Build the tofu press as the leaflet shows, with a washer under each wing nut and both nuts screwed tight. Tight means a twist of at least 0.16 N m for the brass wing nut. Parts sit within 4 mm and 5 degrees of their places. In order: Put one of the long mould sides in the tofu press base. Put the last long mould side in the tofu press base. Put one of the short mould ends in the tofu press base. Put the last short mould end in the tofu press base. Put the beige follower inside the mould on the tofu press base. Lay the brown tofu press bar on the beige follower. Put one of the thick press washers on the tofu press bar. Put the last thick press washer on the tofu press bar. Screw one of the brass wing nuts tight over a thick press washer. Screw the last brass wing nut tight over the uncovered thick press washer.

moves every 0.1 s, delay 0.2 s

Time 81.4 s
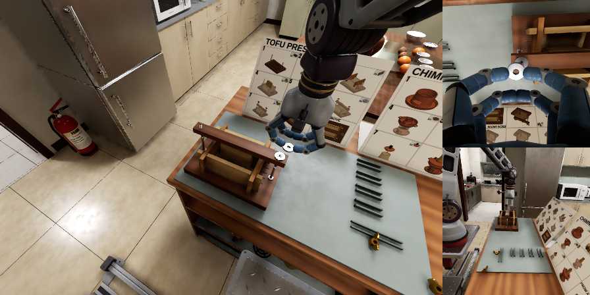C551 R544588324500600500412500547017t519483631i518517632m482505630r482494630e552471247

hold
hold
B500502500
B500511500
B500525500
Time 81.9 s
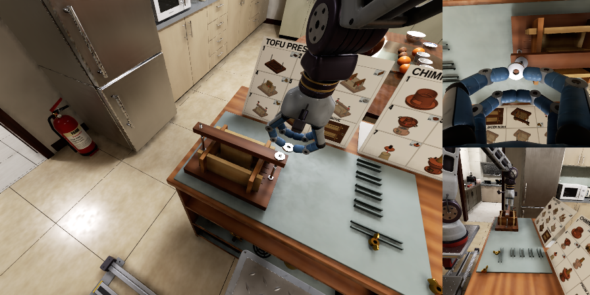C551 R544588324499600500412499547017t519483631i518517632m482505630r482494630e552471247

B500539500
B500551500
B500559500
B499564500
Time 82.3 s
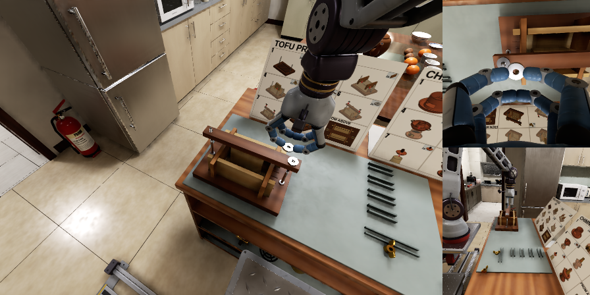C551 R544588324499600500412499547017t519483631i518517632m482505630r482494630e552471247

B499566500
B500566500
B500562500
B500555500
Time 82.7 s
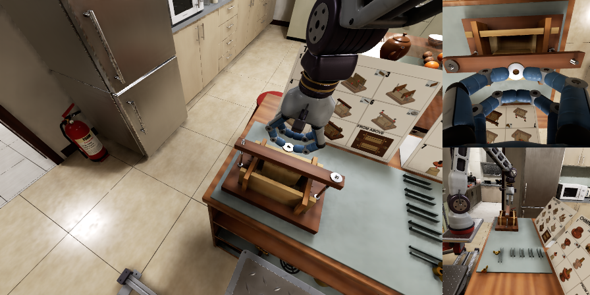C551 R544588324499600500412499547017t519483631i518517632m482505630r482494630e552471247

B500545500
B500533500
B500520500
hold
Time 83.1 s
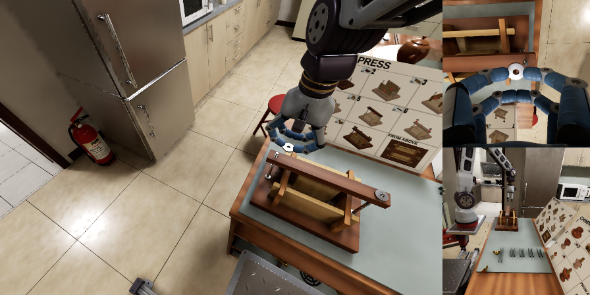C551 R544588324500600500412500547017t519483631i518517632m482505630r482494630e553471247

hold
hold
hold
hold
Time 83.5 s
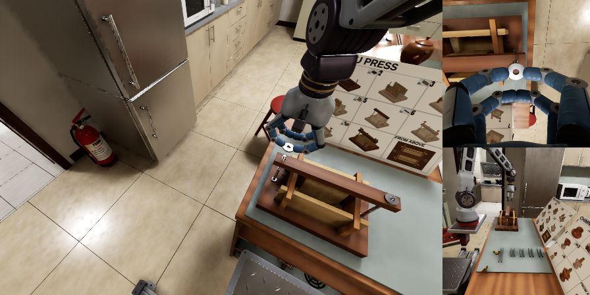C551 R544588324499600500412499547017t519483631i518517632m482505630r482494630e552471247

R500506500
R500513500
R500516500
R500513500
R500509500
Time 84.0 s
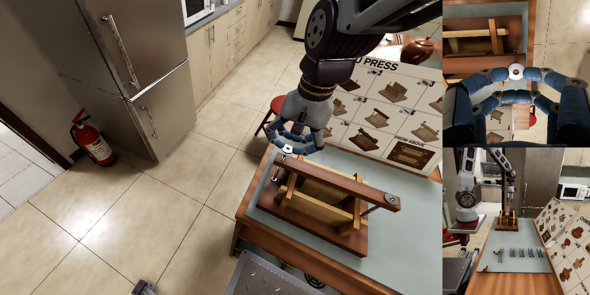C551 R544591324499600500412499547017t519483631i518517632m482505630r482494630e552471249

R500505500
hold
hold
hold
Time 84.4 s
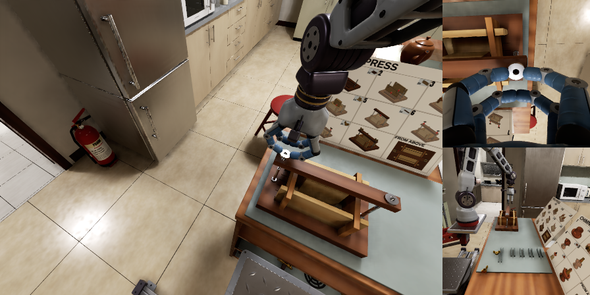C551 R544595324499600500412499547017t519483631i518517632m482505630r482494630e551472252

R501502502
R502504503
R502506503
R501506501
R500508500
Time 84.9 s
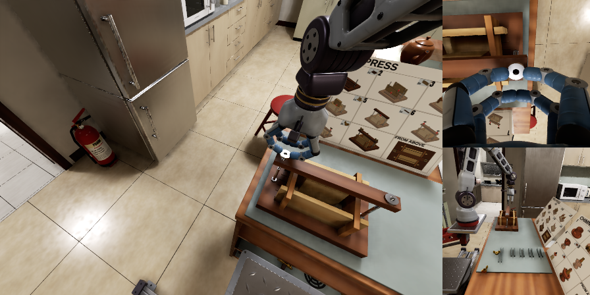C551 R544596325499600500412499547017t519483631i518517632m482505630r482494630e551472253

R500508500
R500507500
R500504500
R500502500
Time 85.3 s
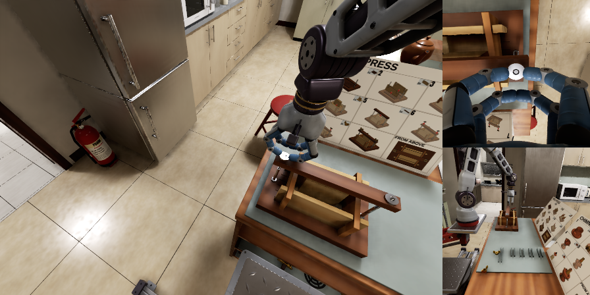C551 R544599325499600500412499547017t519483631i518517632m482505630r482494630e551473255

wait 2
Rt500505497i501491495m500493496r500506496
Rt500502499i500497499m500498499r500502499
Rt500499500i500501500m500501500r500499500
hold
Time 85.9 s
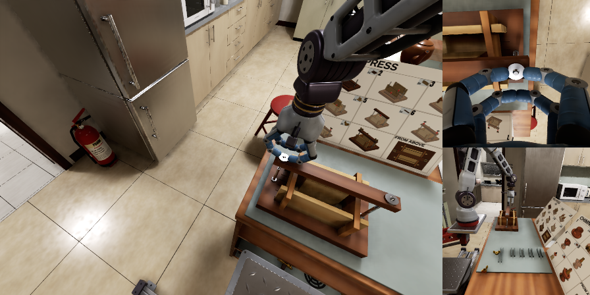C551 R544600325499600500412499547017t519483631i518517632m482505630r482494630e551473256

Rt500498500i500502500m500501500
Rt500498500i500503500m500504500r500496500
Rt500496499i500505499m500511500r500489500
Rt500493500i500508499m500514500r500486500
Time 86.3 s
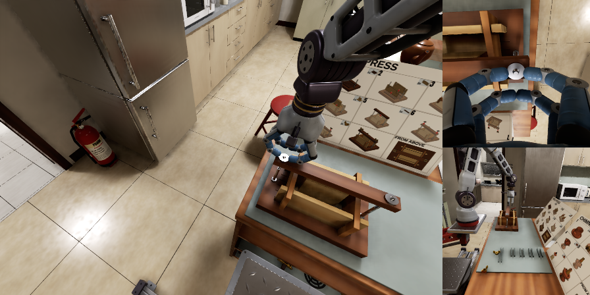C551 R544600325499600500412499547020t519482631i518518632m482507631r482492631e551473256

Rt500492501i500508499m500513500r500487500
Rt500496500i500505500
Rt499500499i500501500
Ri500499500m500502500
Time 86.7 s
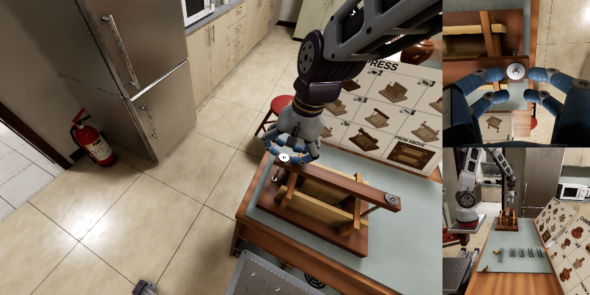C551 R544600325499600500412499547034t519475631i518525631m482520631r482480631e551473256

Ri500498500
Rt500501500i500498500
R500499500
R500493500
R500487500
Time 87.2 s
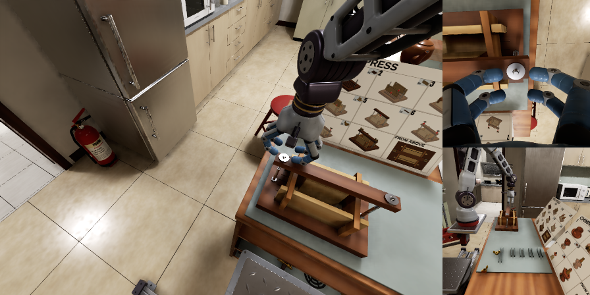C551 R544600325499600500412499547033t518476631i518525631m482524631r482476631e551473256

R500482500
R500483500
R500488500
hold
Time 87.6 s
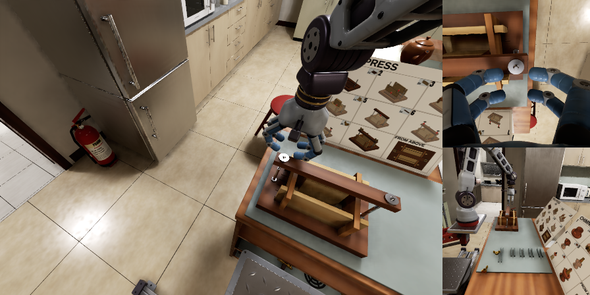C551 R544593325499600500412499547033t518476631i518525631m482524631r482476631e552472252

hold
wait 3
Rt500494506i500506506m500506506r500494506
Rt500482513i500521514m500521514r500479514
Rt500466516i500537516m500538516r500462516
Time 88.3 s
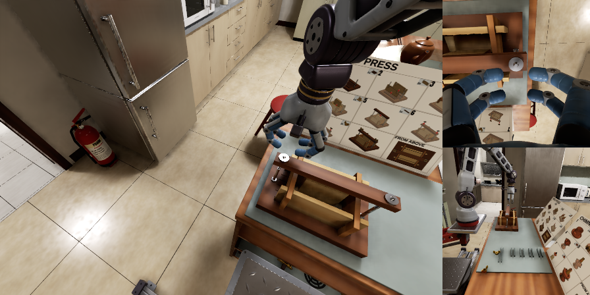C551 R544592325499600500412499547033t518475631i518525631m482525631r482475631e552472251

Rt500460509i500540508m500540508r500460508
hold
Rt500485499i500512499m500512499r500488499
hold
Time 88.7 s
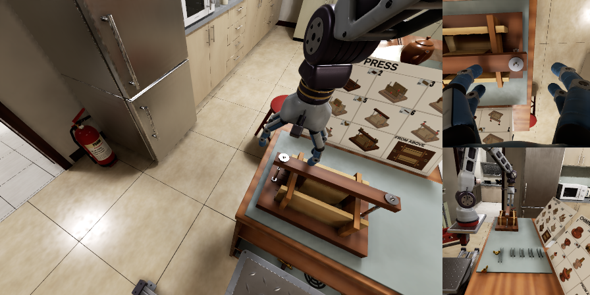C551 R544592325499600500412499547122t518431648i518570647m482570647r482430647e552472251

hold
R500492500t500503500i500498500m500498500r500502500
R502485499t500507500i500494500m500494500r500506500
R511483493t500509500i500491500m500492500r500509500
R522486486t500510500i500490500m500491500r500510500
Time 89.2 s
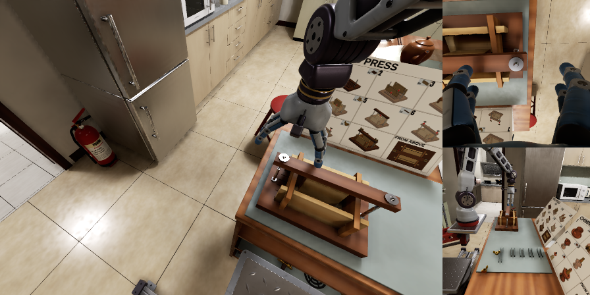C551 R544591325499600500412499547126t518427647i518573647m482573647r482427647e552471250

R534492476t500509500i500490500m500490500r500510500
R542499471t500506499i500490499m500490499r500510499
R546502469t500505499i500490499m500490499r500510499
R546502469t500505500i500490500m500490500r500511500
